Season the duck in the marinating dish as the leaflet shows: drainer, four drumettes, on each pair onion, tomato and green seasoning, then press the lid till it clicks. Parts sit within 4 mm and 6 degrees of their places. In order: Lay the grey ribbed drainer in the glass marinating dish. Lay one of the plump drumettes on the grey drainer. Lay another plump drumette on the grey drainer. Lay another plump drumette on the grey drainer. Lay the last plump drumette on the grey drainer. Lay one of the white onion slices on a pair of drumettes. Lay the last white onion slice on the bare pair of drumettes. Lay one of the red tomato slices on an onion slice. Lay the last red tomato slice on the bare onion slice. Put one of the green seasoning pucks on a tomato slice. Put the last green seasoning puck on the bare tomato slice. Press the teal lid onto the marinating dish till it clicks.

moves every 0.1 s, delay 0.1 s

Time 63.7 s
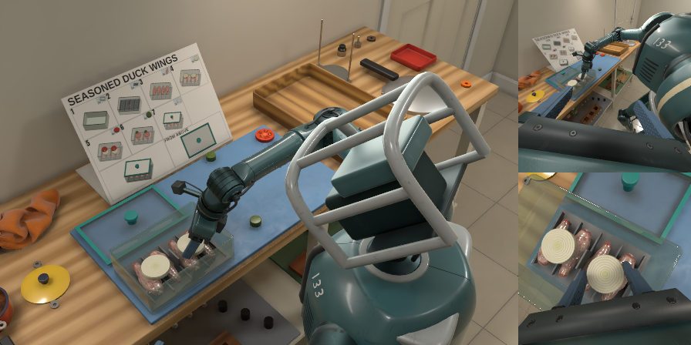C541 R461749475459591505511499599064e545695516 L479680359520538590592523469110e498717275

R500500500500500500511
hold
hold
hold
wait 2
R500492500
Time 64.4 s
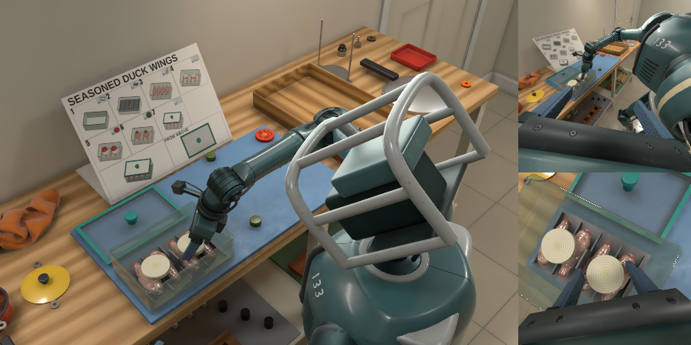C541 R461749475459591505511499599075e545695516 L479680359520538590592523469110e498717275

R500482500500500500505
R501469501
R502460504500501500500
R506457516500506500500
R511461528500510500500
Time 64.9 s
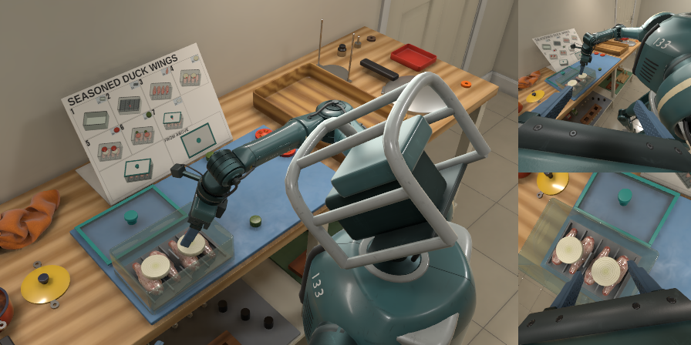C541 R461735476459591506512499599080e545690516 L479680359520538590592523469110e498717275

R516473541500513501500
R520487549500514501500e537491509
R522496555500515500500e538494507
R521499555500514500500e537496505
R521501555500514501500e535496503
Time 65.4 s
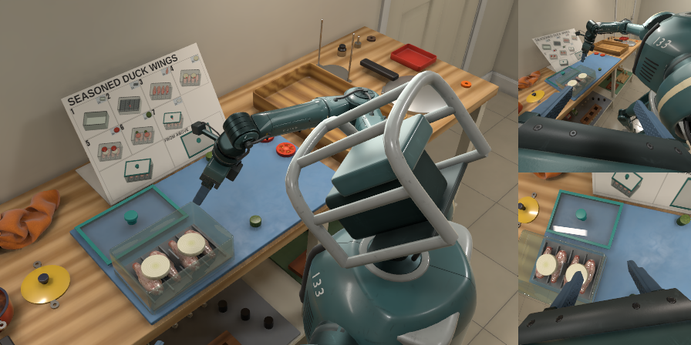C541 R471725499460590515536500593080e559684520 L479680359520538590592524469110e498717275

R521500553501514501500
R522500555501515500500
R522500554501515500500
R522501555500515501500
R522500555501515501500
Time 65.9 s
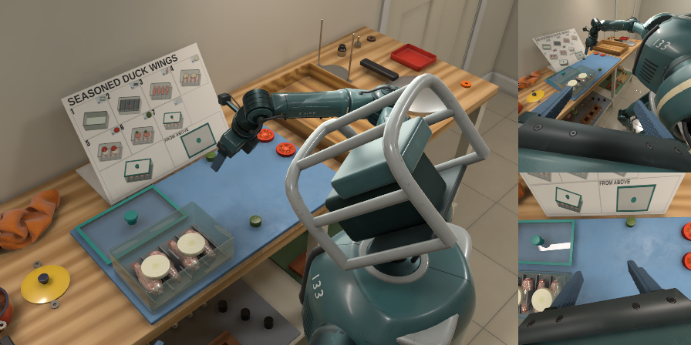C541 R482726527465590526558500581080e575683520 L479680359520538590592524469110e497717274

R522502555501515500500
R521504553501514500500
R522509553501515501500
R522514552501515501500
R521520551501515500500
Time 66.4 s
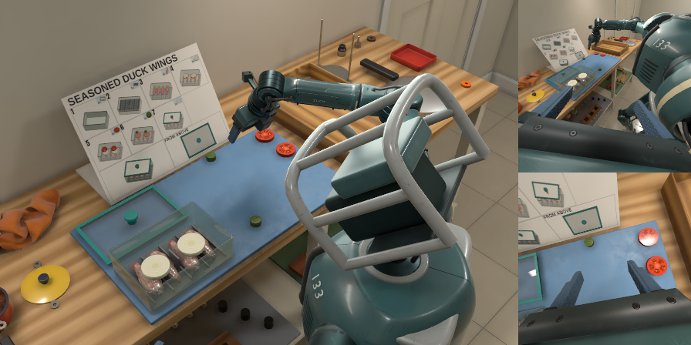C541 R494728555472589535578500563080e582683520 L479680359520538590592524469110e497717274

R520524549501514500500
R520526547501514500500
R519526545501513500500e492502501
R516525541500509500500
R513520534500505501500
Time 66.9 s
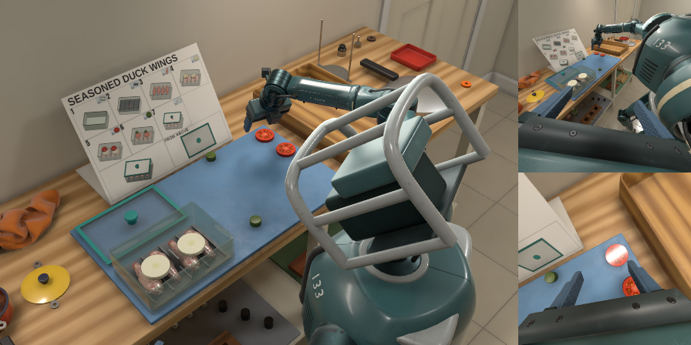C541 R505741580482589542591499542080e581685520 L479680359520538590592523469110e497717274

R508513520
R503504507501500500500
R499500500
hold
R499503500
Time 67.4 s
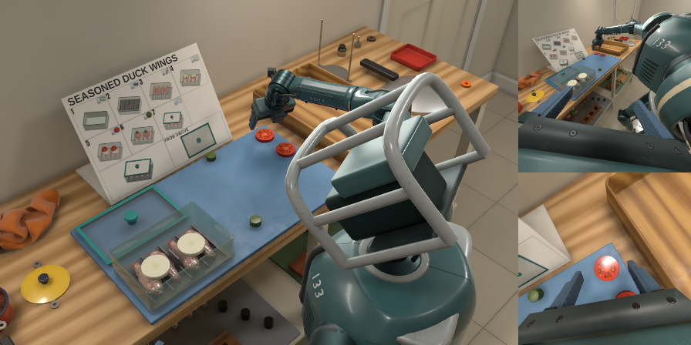C541 R508745587482589543592499540080e578686520 L479680359520538590592523469110e498717274

R498514502
R497526505501500500500
R497530506
R498525505
R499514502
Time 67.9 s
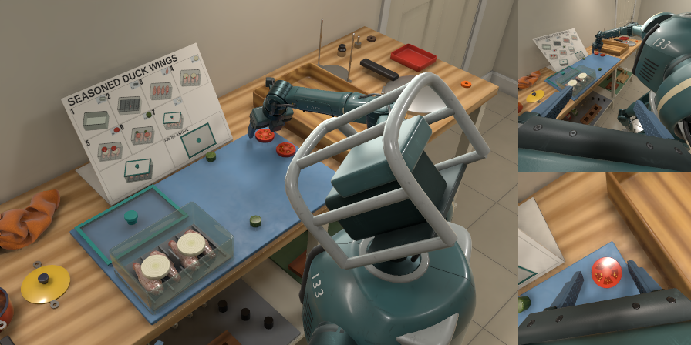C541 R507755589482588543592499540080e575689520 L479680359520538590592523469110e498717274

hold
R500500500
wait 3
R500499500500500500475
hold
R500500500
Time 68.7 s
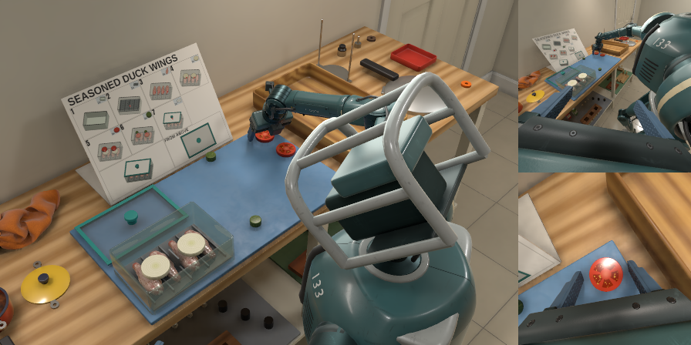C541 R507757589482588543592499540080e574690520 L479680359520538590592523469110e498717274

hold
hold
hold
hold
hold
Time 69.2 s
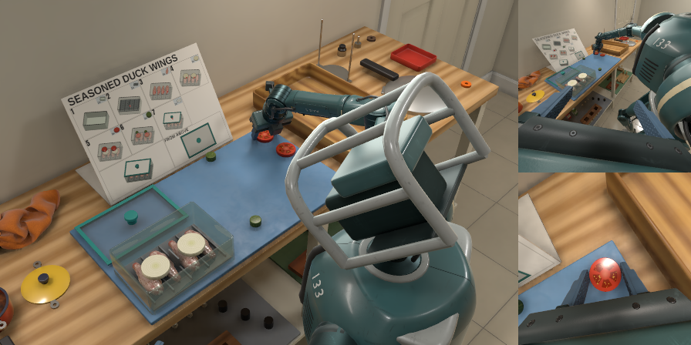C541 R507757589482588543592499540055e574690520 L479680359520538590592523469110e498717274

R493491486
R486480472500499500500
R481471461500496500500
R480470457500493500500
R478471454500490500500
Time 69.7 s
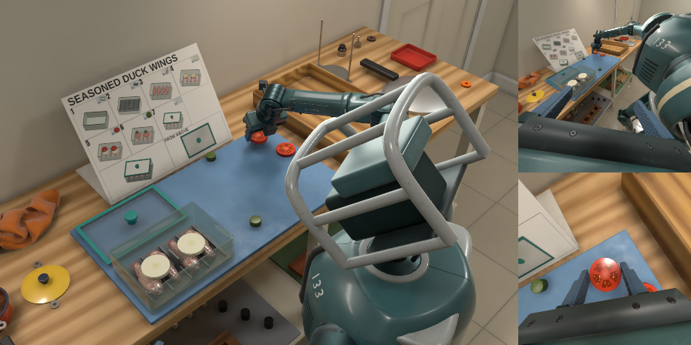C541 R501749577481588543590499544055e577688520 L479680359520538590592523469110e498717274

R478473454500489499500
R476474452499488500500
R475478451499488500500
R475481449499488500500e491494502
R474484448500488500500e487497501
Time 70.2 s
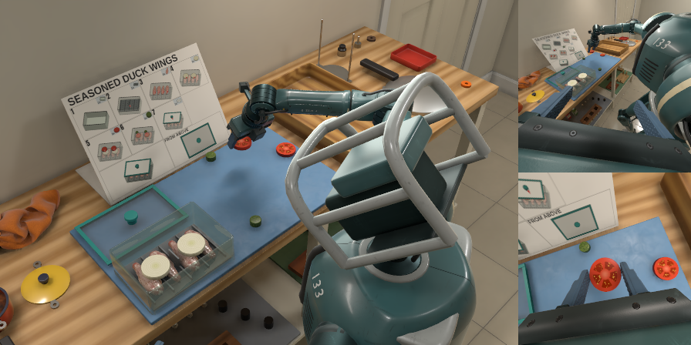C541 R488736553472588538579499561055e578686520 L479680359520538590592523469110e498717274

R474487448500488500500e484500501
R475492448499488499500e480501501
R475495447499488500500e478499501
R474497445499488500500e475500500
R474498446500488500500e470503498
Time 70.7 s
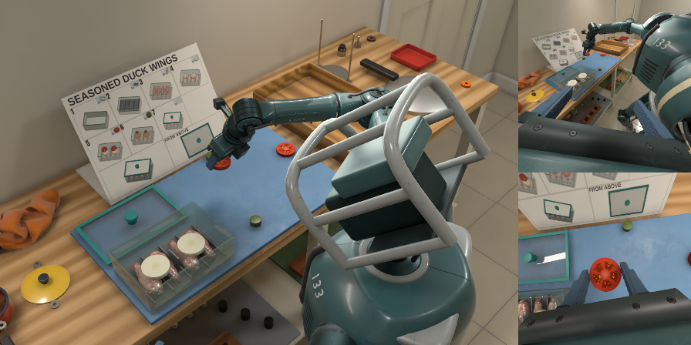C541 R475731526465588531565499576055e570685521 L479680359520539590592523469110e497717274

R474500446500488500500e468504497
R474501446499489500500
R475501447499489500500
R474500446500488500500
R475503446500488500500
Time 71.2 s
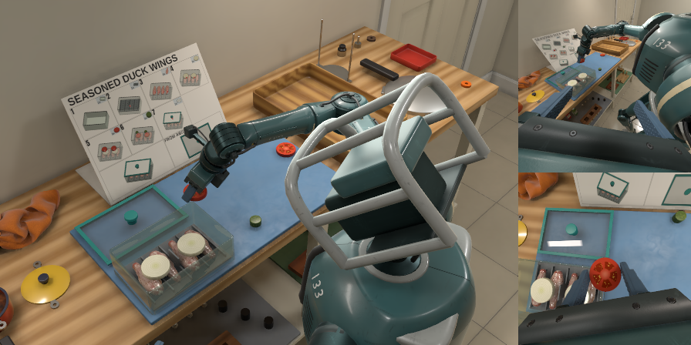C541 R461731498460589523548499588055e553686519 L479680359520538590592523469110e497717274

R475506447500488500500
R475508448500489500500e462503484
R475512448499491500500
R476514450499494500500
R480516456
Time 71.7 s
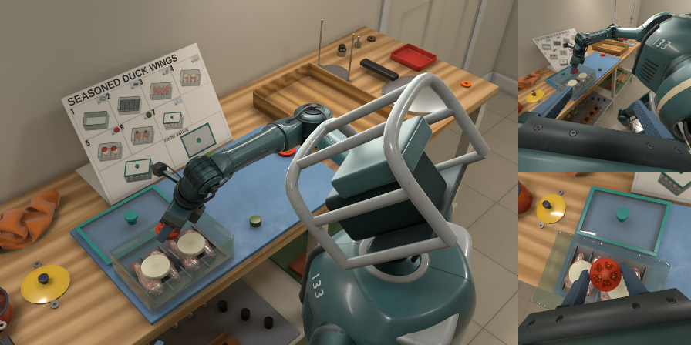C541 R448735470457589514530499595055e532689511 L479680359520538590592523469110e497717274

R484516464500499501500
R491511480
hold
hold
hold
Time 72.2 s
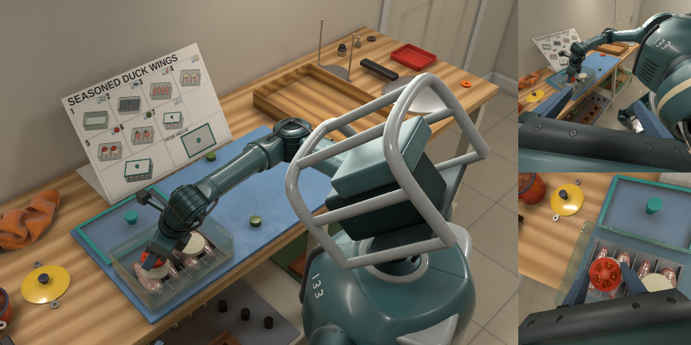C541 R442740458456589514529499596055e521693503 L479680359520538590592523469110e497717274

hold
hold
R499507500
R499515500
R499517500
R499512500
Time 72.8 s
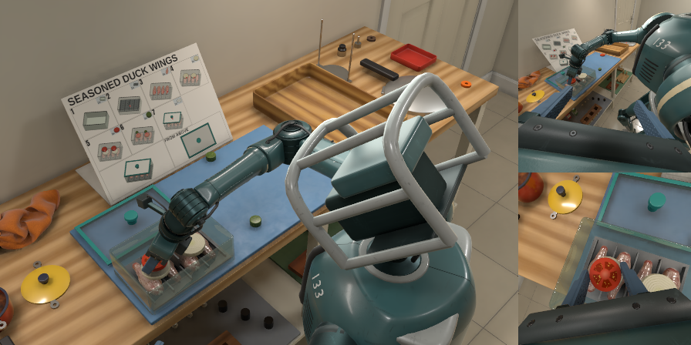C541 R442744458456589514529500596055e521694503 L479680359520538590592523469110e497717274

R500506500
hold
hold
R500500501500500500512
hold
hold
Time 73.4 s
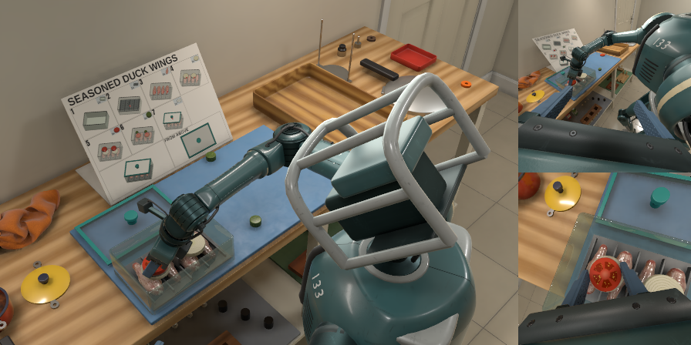C541 R442746458456589514529499596056e521696502 L479680359520538590592523469110e497717274

hold
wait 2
R500492500
R501483501
R505472506
R510467513500501499513
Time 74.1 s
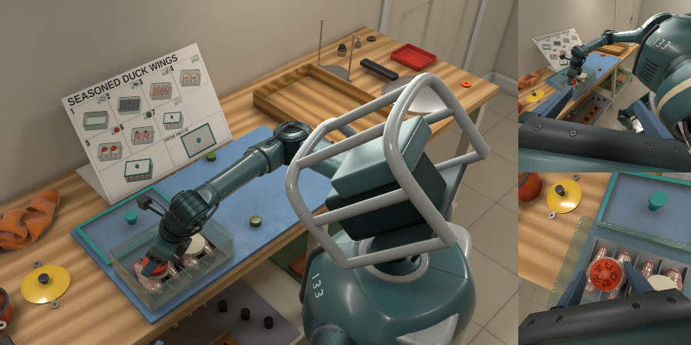C541 R442743458455588514529500596067e521695503 L479680359520538590592523469110e497717274

R518470525500504500500e520483517
R525479537500507500500e529486521
R530490545500510499500e537493523
R531497546500511499500e541497522
R532500546500511499500e542497519
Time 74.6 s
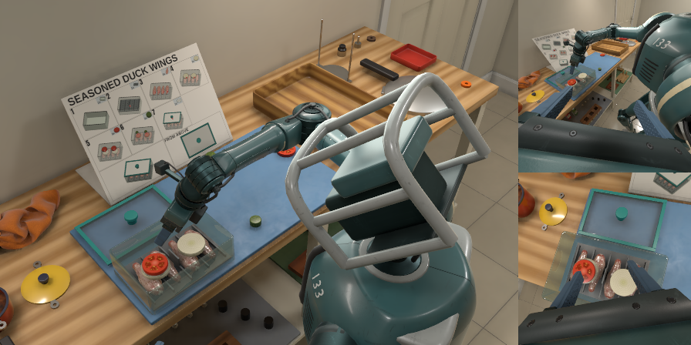C541 R452731473457589518537499593080e533688512 L479680359520538590592523469110e498717275

R532501545500511499500e542497516
R532500546500512499500
R532500546500512499500
R532500546500512499500
R532501546500512500500
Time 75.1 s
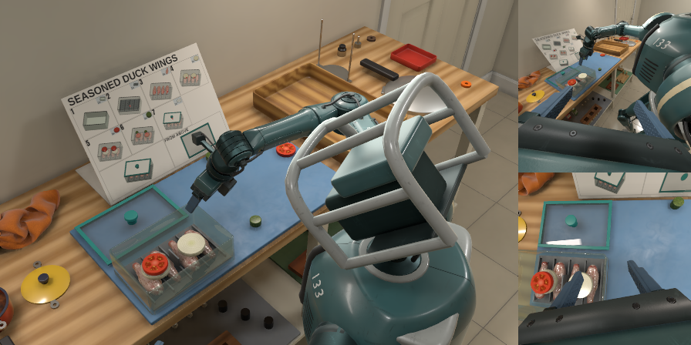C541 R469731497463589526556499583080e555686519 L479680359520538590592523469110e498717274

R532501546500512500500
R532500546500512499500
R533499547500512499500
R533501546500512499500
R533503546500512500500
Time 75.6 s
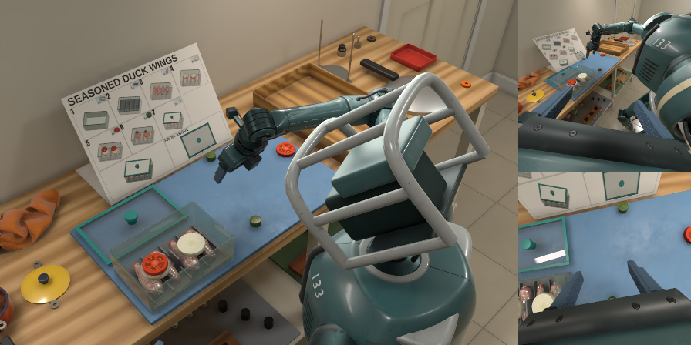C541 R486731520470590533572499569080e576685520 L479680359520538590592523469110e497717274

R532505546500512500500
R532508546500511499500
R531511544499511499500
R531514543500512500500
R531516544500512500500
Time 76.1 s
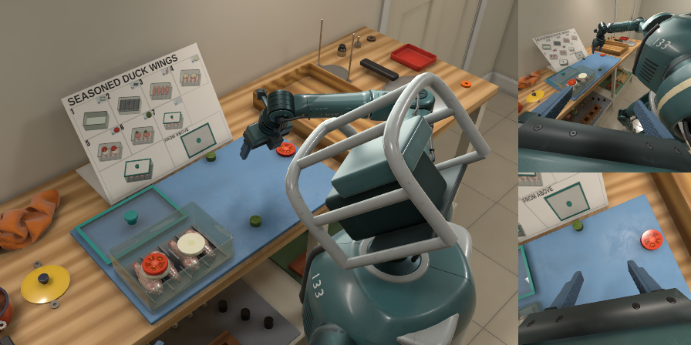C541 R503734544478590537585499553080e590683518 L479680359520538590592523469110e497717274

R530517543500511500500
R530517543500510500500
R527516538500507500500
R523513532
R514508519
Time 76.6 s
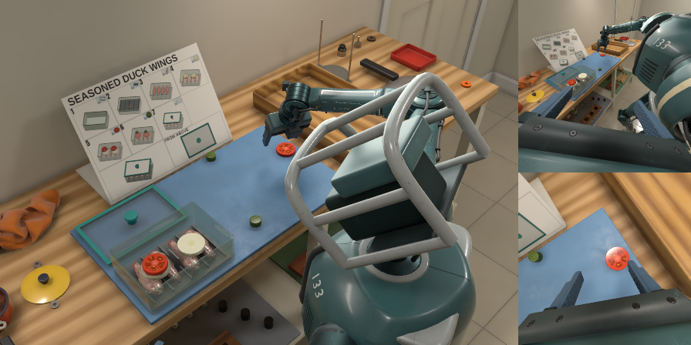C541 R519743566485590540593499537080e596682516 L479680359520538590592523469110e497717274

hold
hold
R500500500500501499500
R500500500
hold
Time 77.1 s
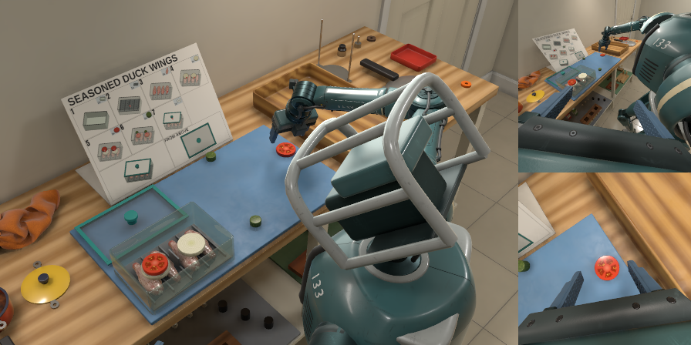C541 R522745571486590540593499536080e597681516 L479680359520538590592523469110e497717274

R499502500
R499515502500500501500
R498528504
R498531505
R499525505
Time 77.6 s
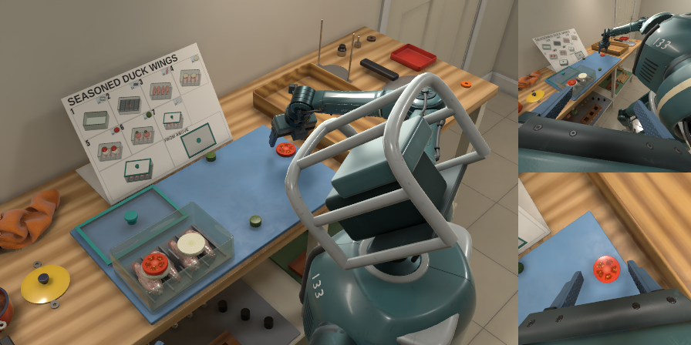C541 R522750571485590540593499535080e595683516 L479680359520538590592524469110e497717274

R500515503
hold
R500500500
hold
R500500500501500500475
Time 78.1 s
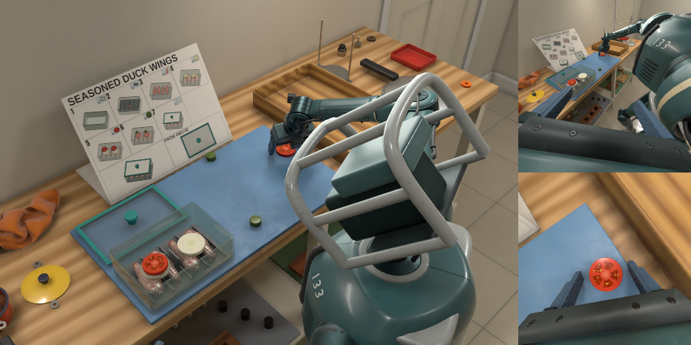C541 R522757573485590540593499536080e593684517 L479680359520538590592523469110e497717274

R500500500
hold
hold
hold
hold
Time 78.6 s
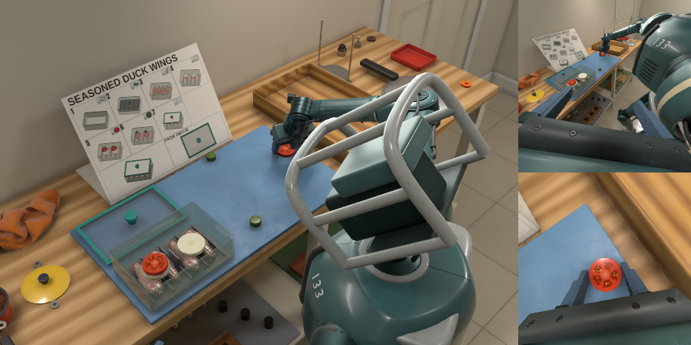C541 R522757573485590541593499536056e593684517 L479680359520538590592523469110e497717274

hold
hold
R493489489
R486477478
R481468469500496500500
R479465465500493500500
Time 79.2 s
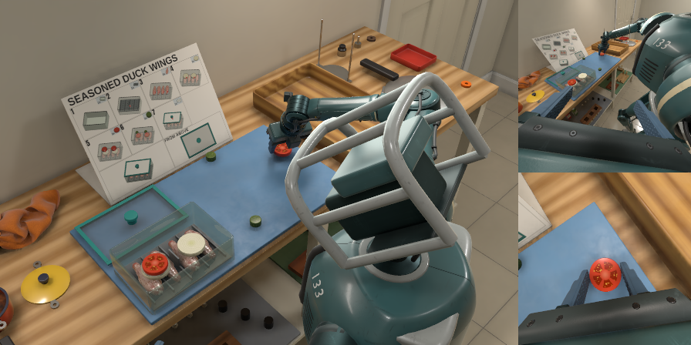C541 R518751567485590541593499536055e594684517 L479680359520538590592523469110e497717274

R478464464500490500500
R477465464499489500500
R476466462499488500500
R475468460500488500500
R473477457500488500500
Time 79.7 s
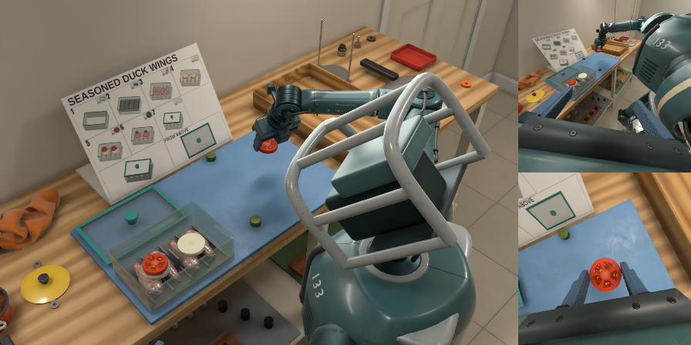C541 R506733548478590537585499553055e593682517 L479680359520538590592523469110e497717274

R472487455500489499500
R470495453500489499500
R470499452500488500500
R470501451499488500500e470504505
R471501452499489500500
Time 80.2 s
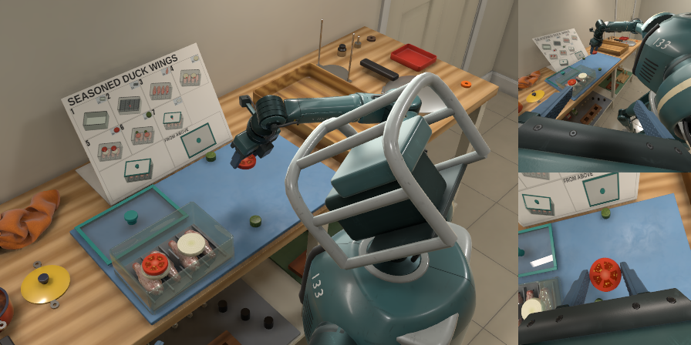C541 R491728524471590532572498569055e582685520 L479680359520538590592523469110e497717274

R469500451500489500500
R470500452500489500500
R471500452500488500500
R471500451499488500500
R471501453500489500500
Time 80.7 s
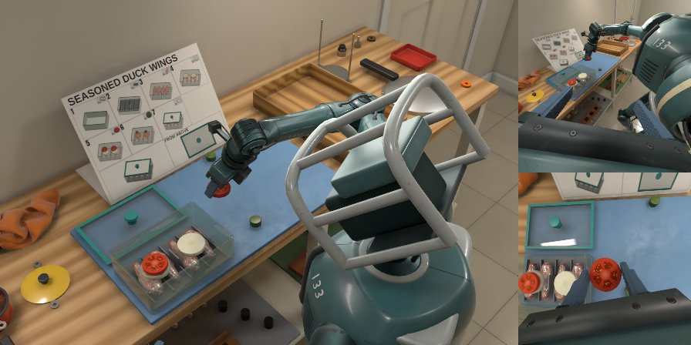C541 R475728499465590525556498583055e562688520 L479680359520539590592524469110e497717274

R471502453500490501500
R472508455500492501500
R476517460499495500500e464509486
R484527474e477510489
R493531489
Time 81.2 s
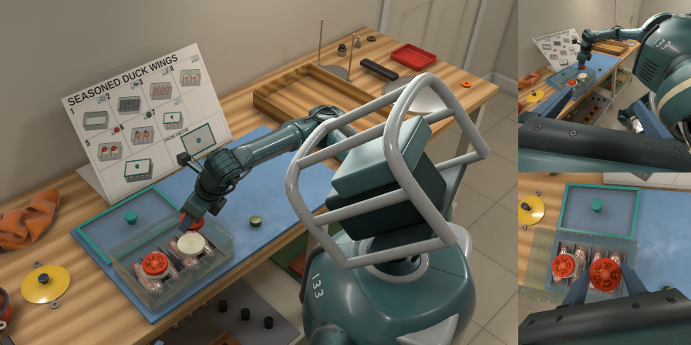C541 R461733476462590520544499590055e540692514 L479680359520538590592523469110e497717274

R499523498
hold
hold
hold
R501507500
R501513500
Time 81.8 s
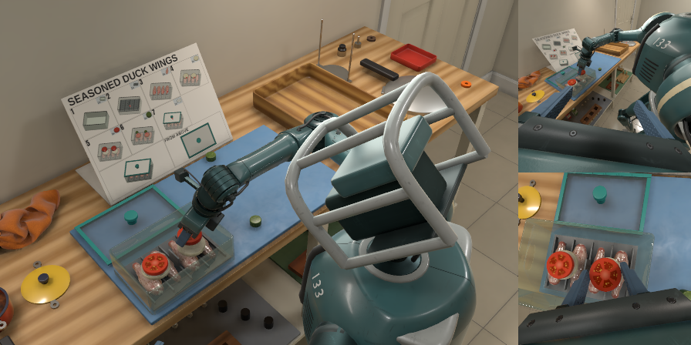C541 R460741475462590520544499590055e539696513 L479680359520538590592523469110e498717275

R501514500
R500510501
R500506500
hold
R500500500
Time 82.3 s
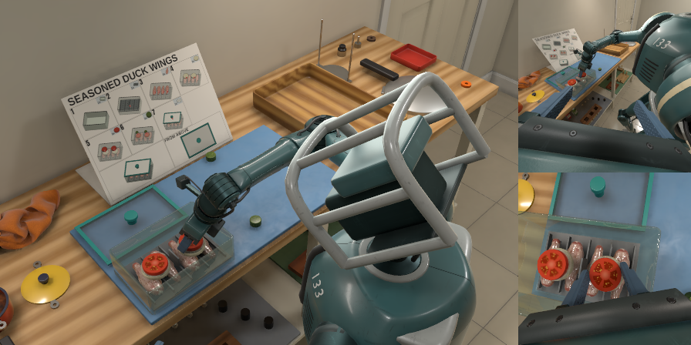C541 R461746475462590520544499590055e539698513 L479680359520538590592523469110e498717275

hold
R500500500500500500512
hold
hold
hold
hold
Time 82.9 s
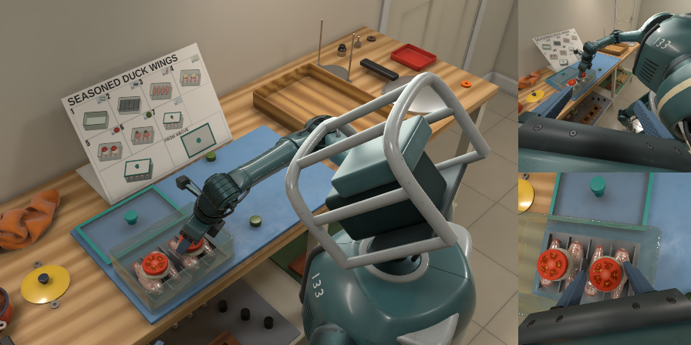C541 R461746475462590520544499590067e539698513 L479680359520538590592523469110e498717275

hold
R500492500
R500483500
R501471501
R505464502500501500485
R518466510500503499500
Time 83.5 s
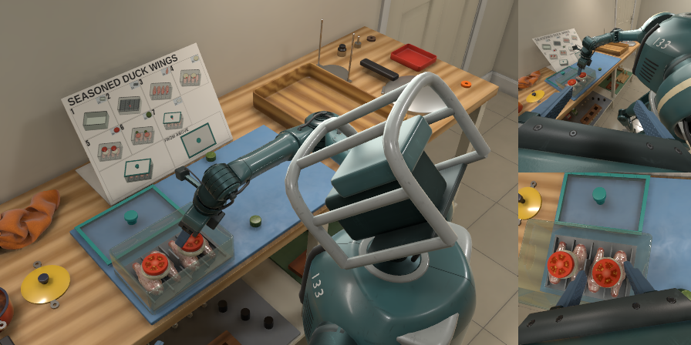C541 R461737475462590520545499590066e539696513 L479680359520538590592523469110e498717275

R531475519499505498500
R542487526499507498500
R546496529499507498500
R547505529498507497500
R545511528498507497500
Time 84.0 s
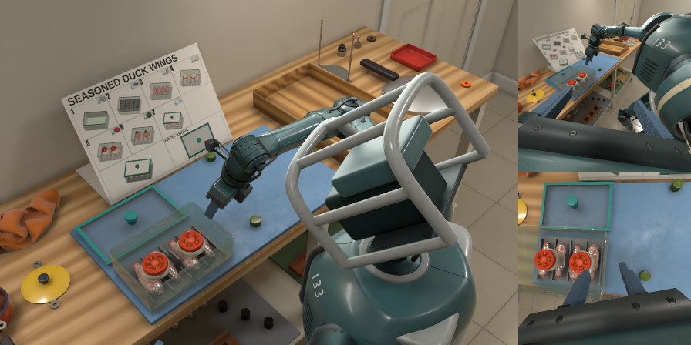C541 R479729486466591522553499585052e554690519 L479680359520538590592523469110e498717275

R541522525499507497500
R536531522499506498500
R530534519499505498500
R523530515499503499500
R513518508
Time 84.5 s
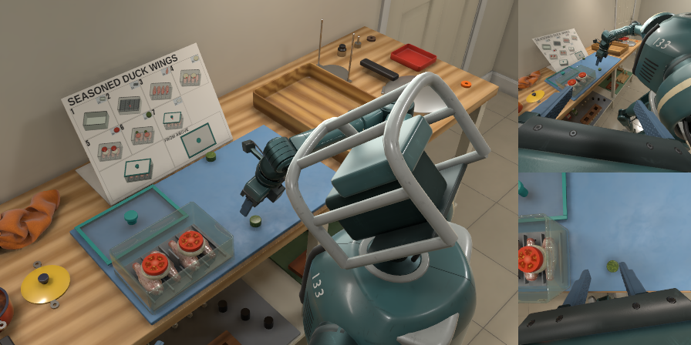C541 R498742498472593523562499579052e580688520 L479680359520538590592523469110e498717275

R505507503
hold
R500500500
R500502500
R498514501500501500500
R496526503
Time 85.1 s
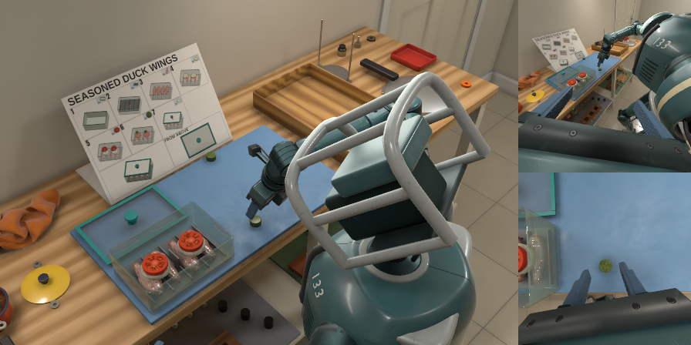C541 R501745499472593523562500578052e584688519 L479680359520538590592523469110e498717275

R495530503
R496525503
R498515501
hold
hold
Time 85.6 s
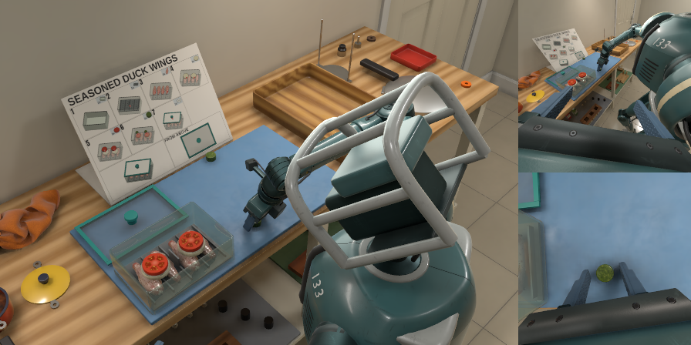C541 R499757500472593523563500578052e581692519 L479680359520538590592523469110e498717275

hold
hold
R500500500500501500476
hold
R500500500
hold
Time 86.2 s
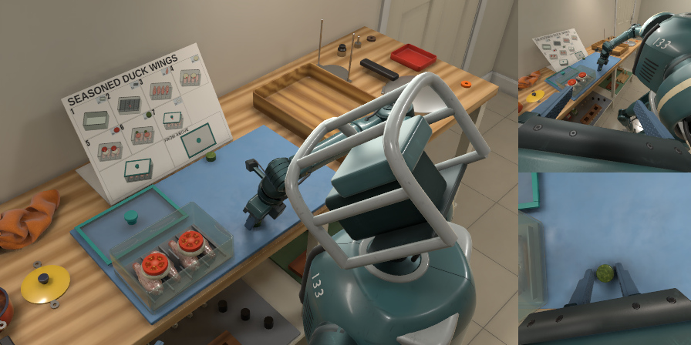C541 R499757500472593523564500577035e581692519 L479680359520538590592523469110e498717275

hold
hold
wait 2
R495485497e495494502
R490469493500499500500
R482458487500496500500
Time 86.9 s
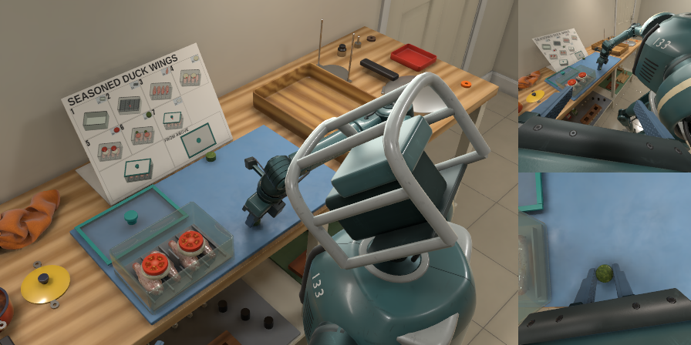C541 R498753500472593523564500577029e581691519 L479680359520539590592523469110e498717274

R477458482500493499500
R471461478500491499500
R467468474500491500500
R461475471500490500500
R458482469500490500500
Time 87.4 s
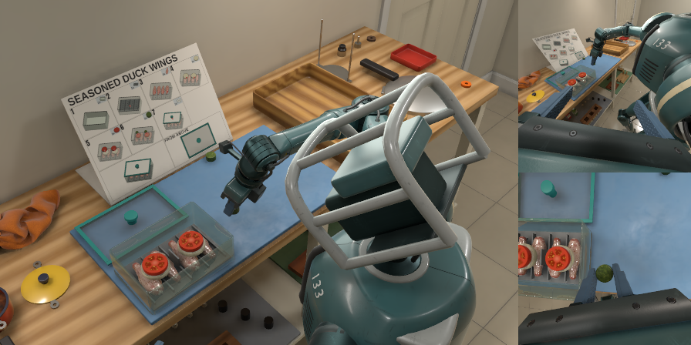C541 R484734489470593519553499585029e565690520 L479680359520538590592524469110e497717274

R456490467500491500500
R456497467500491500500
R457501468500491500500e453501482
R456504467499491501500e457501480
R457507467500491501500e459503477
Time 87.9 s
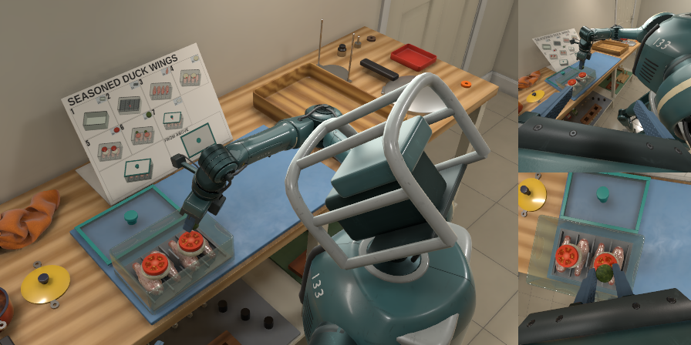C541 R461731473468594514538499593029e538691514 L479680359520539590592524469110e497717274

R458510469500492501500e461503475
R464513473e467504476
R472515479e475506479
R484511488e486505487
Re495502495
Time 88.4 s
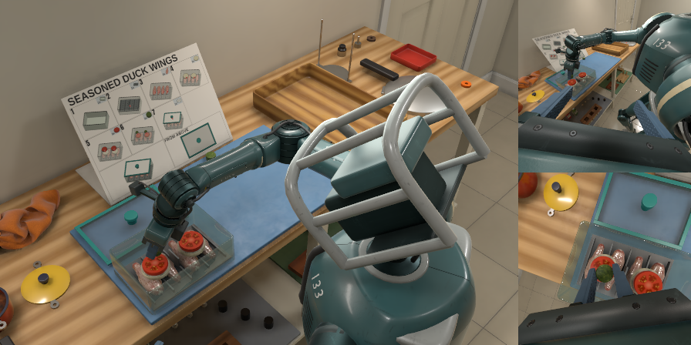C541 R443737459467594511529499596029e519693502 L479680359520538590592524469110e497717274

hold
hold
hold
hold
R500508499500499500500
R501515499
